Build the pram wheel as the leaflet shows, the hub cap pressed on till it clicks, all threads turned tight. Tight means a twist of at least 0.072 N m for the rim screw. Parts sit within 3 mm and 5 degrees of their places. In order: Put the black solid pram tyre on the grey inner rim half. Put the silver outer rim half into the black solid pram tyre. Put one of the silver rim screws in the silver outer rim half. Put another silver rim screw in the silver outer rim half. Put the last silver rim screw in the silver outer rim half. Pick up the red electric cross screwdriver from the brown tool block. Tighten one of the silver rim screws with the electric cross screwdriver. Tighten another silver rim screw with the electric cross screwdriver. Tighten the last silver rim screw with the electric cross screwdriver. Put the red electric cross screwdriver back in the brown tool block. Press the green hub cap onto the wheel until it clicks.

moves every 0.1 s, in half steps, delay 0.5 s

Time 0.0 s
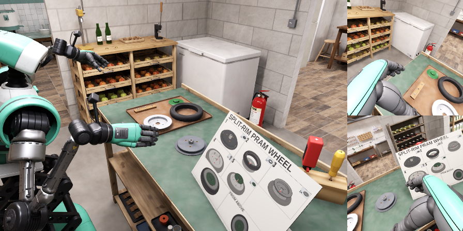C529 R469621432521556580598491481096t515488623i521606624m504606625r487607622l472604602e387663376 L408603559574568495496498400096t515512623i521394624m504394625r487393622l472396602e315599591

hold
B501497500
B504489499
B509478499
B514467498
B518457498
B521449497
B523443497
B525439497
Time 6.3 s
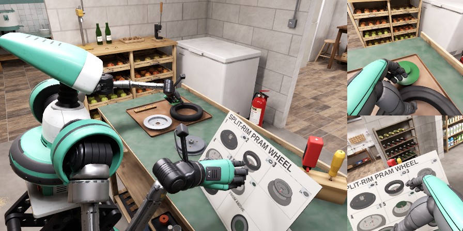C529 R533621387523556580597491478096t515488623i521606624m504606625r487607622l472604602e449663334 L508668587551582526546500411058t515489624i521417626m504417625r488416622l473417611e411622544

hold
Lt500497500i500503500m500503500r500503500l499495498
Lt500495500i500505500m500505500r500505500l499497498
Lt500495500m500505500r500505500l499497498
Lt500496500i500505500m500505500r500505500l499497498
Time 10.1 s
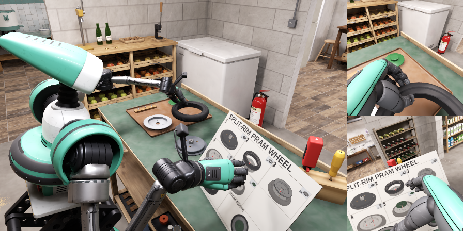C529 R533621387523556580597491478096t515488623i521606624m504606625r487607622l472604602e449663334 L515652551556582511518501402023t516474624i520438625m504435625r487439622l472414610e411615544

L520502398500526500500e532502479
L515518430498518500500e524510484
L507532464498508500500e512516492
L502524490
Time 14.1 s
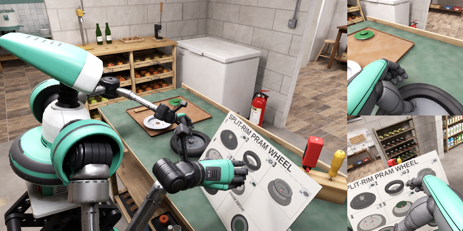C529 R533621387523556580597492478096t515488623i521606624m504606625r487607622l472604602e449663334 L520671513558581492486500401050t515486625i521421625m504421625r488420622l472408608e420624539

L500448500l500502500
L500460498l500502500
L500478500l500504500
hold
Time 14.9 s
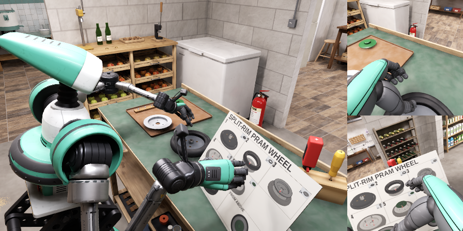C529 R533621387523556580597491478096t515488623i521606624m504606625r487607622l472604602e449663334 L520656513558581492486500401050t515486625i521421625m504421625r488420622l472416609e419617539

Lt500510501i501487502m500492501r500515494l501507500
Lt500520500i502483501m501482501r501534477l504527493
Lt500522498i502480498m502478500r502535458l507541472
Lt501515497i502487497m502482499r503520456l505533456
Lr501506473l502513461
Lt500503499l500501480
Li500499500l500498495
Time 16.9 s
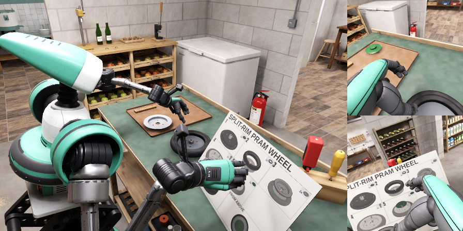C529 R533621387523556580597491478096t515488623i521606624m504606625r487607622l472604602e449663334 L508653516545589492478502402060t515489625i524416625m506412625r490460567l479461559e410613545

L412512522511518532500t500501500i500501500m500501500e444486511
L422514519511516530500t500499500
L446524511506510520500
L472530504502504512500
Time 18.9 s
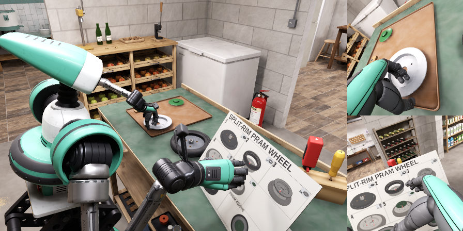C529 R533621387523556580597491478096t515488623i521606624m504606625r487607622l472604602e449663334 L470674526500600500454500411040t515481625i524426625m506425625r490460566l479461559e388616551

L498498500t500495500i500504500m500504500
L498494500t500495500i500504500m500504500
Lt500495500i500504500m500504500e500490500
Lt500495500i500504500m500504500
L500498498t500495500i500504500m500504500
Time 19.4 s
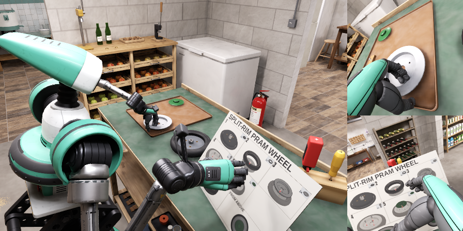C529 R533621387523556580597491478096t515488623i521606624m504606625r487607622l472604602e449663334 L470675526500600500454500411039t515481625i524427625m506426625r490460566l479461559e388616551

Lt500495500i500504500m500504500
Lt500495500i500499500m500504500
Lt500500499m500502500
Lt501489496i499506498m500504498
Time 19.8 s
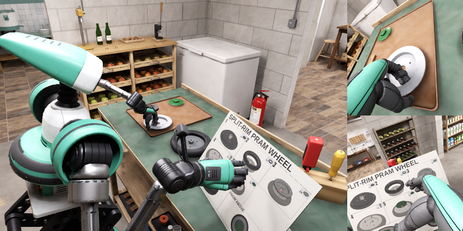C529 R533621387523556580597491478096t515488623i521606624m504606625r487607622l472604602e449663334 L470674526500600500454500411028t515474625i524432625m506431625r490460566l479461559e388615551

Lt503474490i498514496m500512495r500500497l500499498
Lt505462482i497520493m499518491
Lt504462482r500500497l501500497
Lt504463482r500500497l501499498
Li499519493m499518492r500500497l501499498
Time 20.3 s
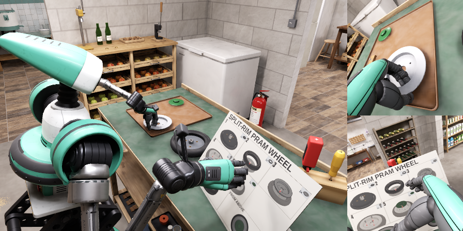C529 R533621387523556580597491478096t515488623i521606624m504606625r487607622l472604602e449663334 L470674526500600500454500411021t515470624i524434625m506435625r490460566l479461559e388615551

Lr500500497l500500498
Lr500500497l500500498
L500490500
L500460500r500499498l500499498
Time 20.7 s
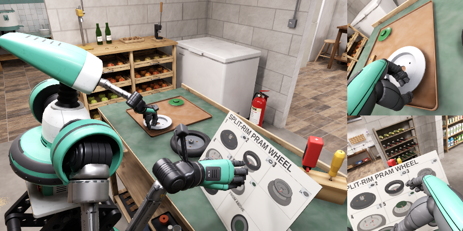C529 R533621387523556580597491478096t515488623i521606624m504606625r487607622l472604602e449663334 L470674526500600500454500411018t515468624i522435625m506435625r490460562l479460556e388615551

L500430498
L504414496
L510418492500504500500t505464482r500499499l500499499
L516440486500514500500e510470496
L520464482502524500500e506480498
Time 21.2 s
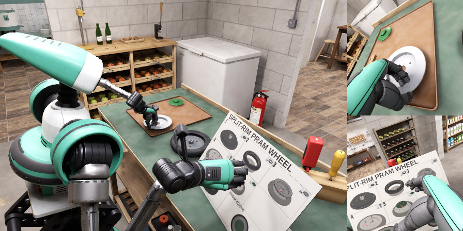C529 R533621387523556580597492478096t515488623i521606624m504606625r487607622l472604602e449663334 L470673526500600500454499411018t515468624i524435625m506435625r490460559l479460553e388614551

L524480480502532500500r499499499
L528486478500536500500
L532492475500540500500
L534496471500540498500m500519491r500498499
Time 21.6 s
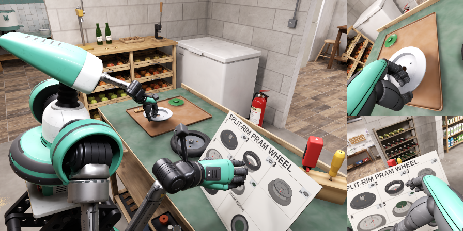C529 R533621387523556580597491478096t515488623i521606624m504606625r487607622l472604602e449663334 L471657524500600499452499412018t515468624i524435625m506435625r490459557l478459552e389608551

L533498469500540498500
L533498469500540498500
L534498471500540500500
L536498471500540500500e518498496
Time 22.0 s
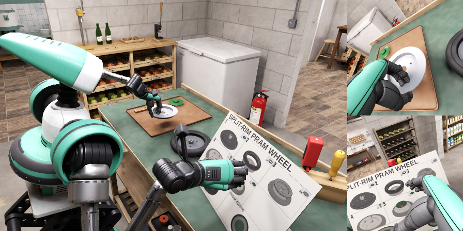C529 R533621387523556580597492478096t515488623i521606624m504606625r487607622l472604602e449663334 L476653520499600500433499425018t515468624i524435625m506435625r490458557l478458551e390607551

L536498471500540498500e516496496
L533498469500538498500
L533498469500538498500
L535498469500540498500
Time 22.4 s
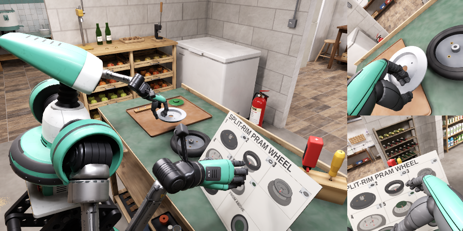C529 R533621387523556580597491478096t515488623i521606624m504606625r487607622l472604602e449663334 L483652514500600500415500448017t515468624i524435625m508435625r490457556l478458551e393608550

L536500471500540498500
L534500471500540498500t506465483m497520490
L534498471500540498500
L533498469500538500500
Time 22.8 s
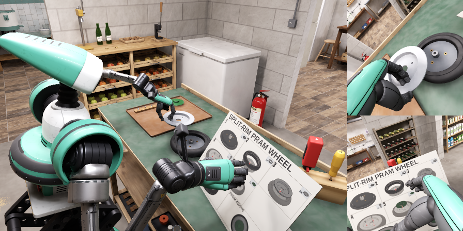C529 R533621387523556580597491478096t515488623i521606624m504606625r487607622l472604602e449663334 L491652508499600500404499473017t515468624i524435625m508435625r490457556l478458551e397608549

L532504473500536500500
L526514478498530498500e522506492
L514528488498518498500
L504534496
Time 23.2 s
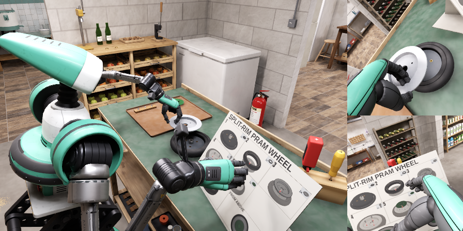C529 R533621387523556580597492478096t515488623i521606624m504606625r487607622l472604602e449663334 L498653502500600500400500502018t515468624i524435625m507435625r490457556l478458551e403610548

L500522500
L500506500
hold
hold
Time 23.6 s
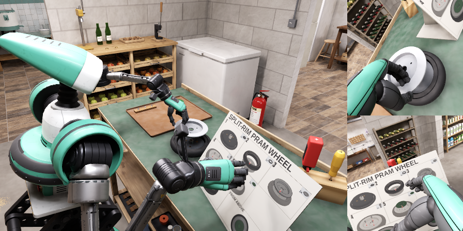C529 R533621387523556580597492478096t515488623i521606624m504606625r487607622l472604602e449663334 L504655497499600500403500525018t516468624i524435625m507435625r490457556l478458551e408611546

L496516498
L494532498
L494536498500502500500
L498528498
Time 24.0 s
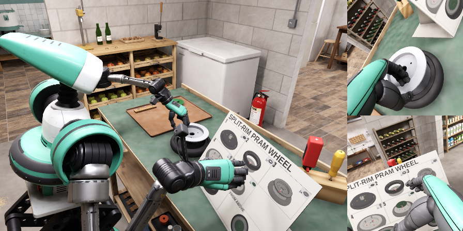C529 R533621387523556580597491478096t515488623i521606624m504606625r487607622l472604602e449663334 L504659497500600500404500526018t516468624i524435625m507435625r490457556l478458551e408613546

L500524498
L500522500
L500514500
hold
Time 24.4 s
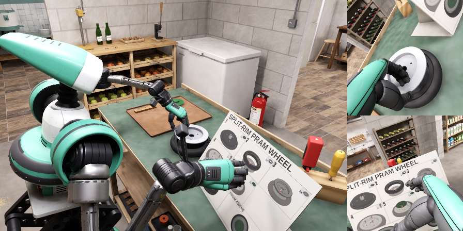C529 R533621387523556580597491478096t515488623i521606624m504606625r487607622l472604602e449663334 L504663496499600500404500526018t516468624i524435625m507435625r490457556l478458551e407615546

hold
hold
hold
Lt502481493i498510497m499510495
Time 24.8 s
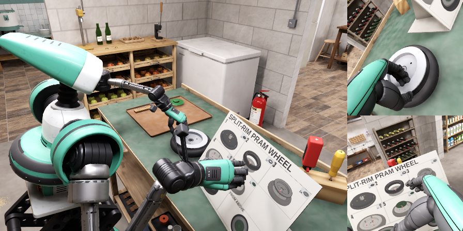C529 R533621387523556580597492478096t515488623i521606624m504606625r487607622l472604602e449663334 L504668496499600500404499527018t516468624i524435625m507435625r490457556l478458551e407617546

Lt501500500i500501500m500501500
Lt500501500i500499500m500499500
Lt500501500i500499500m500499500
Lt500501500i500498500m500498500
Lt500502500i500498500m500498500
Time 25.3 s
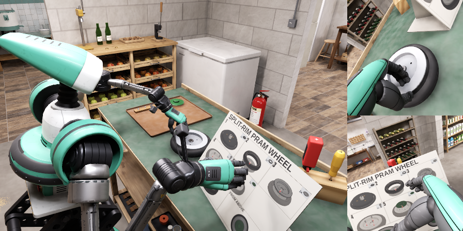C529 R533621387523556580597491478096t515488623i521606624m504606625r487607622l472604602e449663334 L504668496499600500404500527018t516468624i524435625m507435625r490457556l478458551e407617546

Lt500508500i500494500m500494500r500502503l501502502
Lt499509500i500495500m500496500r500501505l500501504
Lt499508500i500498500m500498500r500502504
Lt499502500i500501500r500503504l500501502
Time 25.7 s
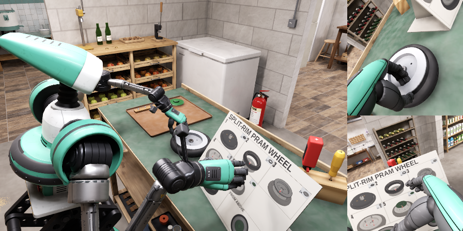C529 R533621387523556580597491478096t515488623i521606624m504606625r487607622l472604602e449663334 L504668496500600500404500527023t516470624i524432625m507433625r490457556l478458551e407617546

Lr500502504l500500502
Lt500498500r500501503l500500502
Lr500500502l500500502
Lr500500502
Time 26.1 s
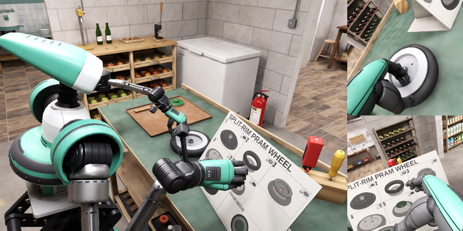C529 R533621387523556580597492478096t515488623i521606624m504606625r487607622l472604602e449663334 L504668496500600500404500527036t515479624i524427625m507428625r490458560l478459555e407617546

L498490500l501500501
L498472500l501500501
L500452500r500499501
L500440500l500501501e500470500
L500442500
